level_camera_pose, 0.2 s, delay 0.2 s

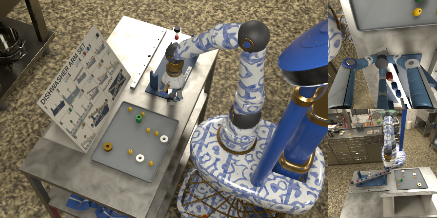R 71 1284 945, 0 100 0, -54 0 84, 22, tips 0 -21 146, 16 10 145, -14 9 145. Base. Camera 1360, 2 83 56, 100 -3 0
R518821486500600500446500584022t500500500i500500500m500500500 B500500500

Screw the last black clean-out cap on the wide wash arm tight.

R518821486500600500525500597007t500521489i474485482m525484482
